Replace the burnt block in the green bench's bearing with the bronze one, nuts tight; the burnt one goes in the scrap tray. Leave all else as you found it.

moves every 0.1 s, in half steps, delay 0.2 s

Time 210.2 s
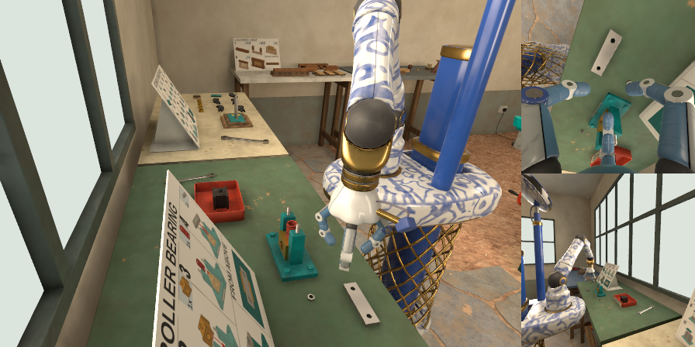C527 R544605361500600501402501482055t500464636i531518637m469518636e560502431

R514556486e489528475
R503548495
R500532500
R500518500
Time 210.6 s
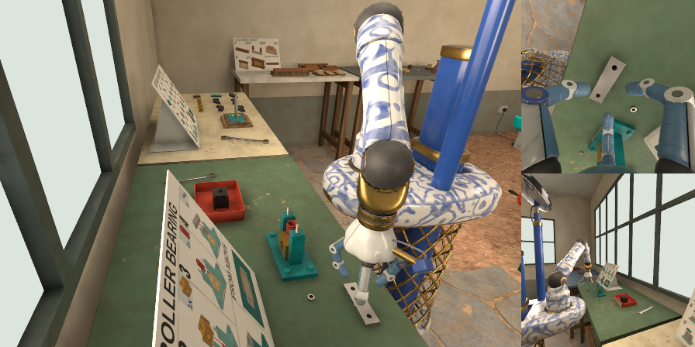C527 R547615358500600501402500482055t500464636i531518637m469518636e558508424

hold
R500502500
hold
hold
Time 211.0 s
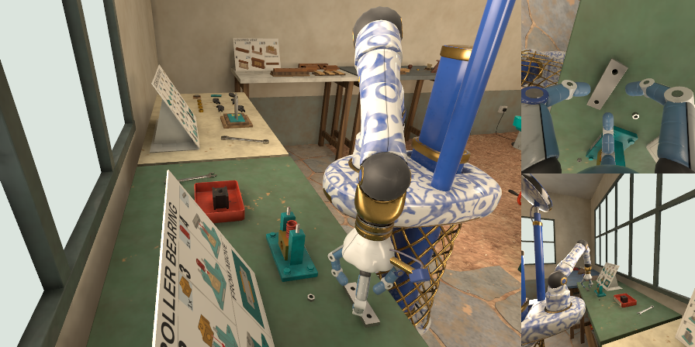C527 R547618358500600500402500482055t500464636i531518637m469518636e558509424

R500504500
R498510500500498500500
R498516500500496500500
R496520501500496500500
R498520500
R498518498
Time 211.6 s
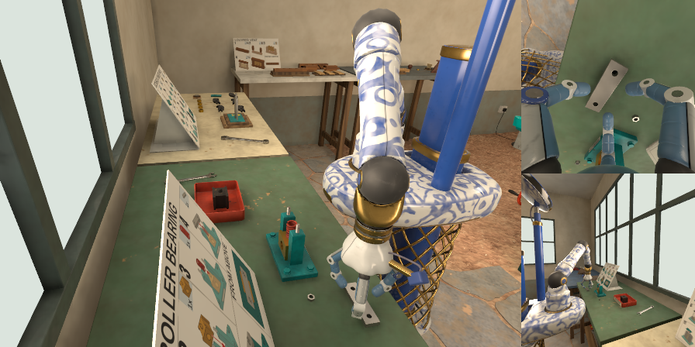C527 R547621358500600500402500481055t500464636i531518637m469518636e557511422

R500516500
R500516502
R500512502
R500510500500498500500
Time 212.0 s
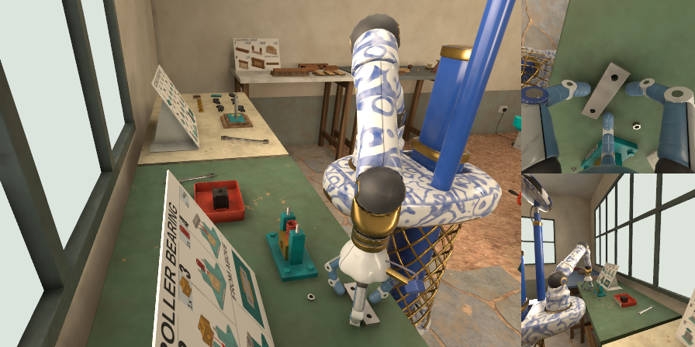C527 R546625358500600500402500480055t500464636i531518636m469518636e556513421

Rt500500501m500500501
R500510500500500500500
hold
Rt500501501m501500502
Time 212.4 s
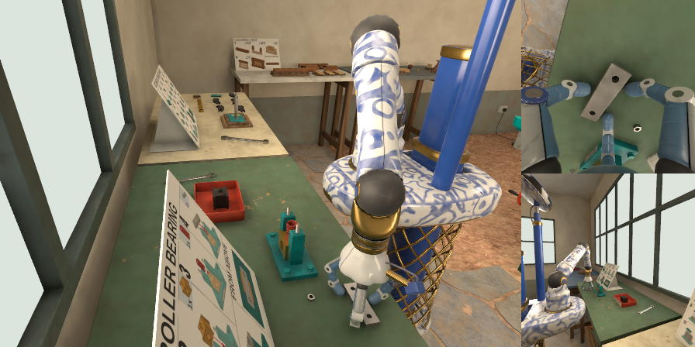C527 R546625358500600500402500479055t500464636i530518636m469518636e556513421

Rt500502499i498498497m504498497
Rt500506497i496497497m505497497
R498508500t500505497i496497497m505497497
Ri496498499m504498499
Ri496498500m505497500
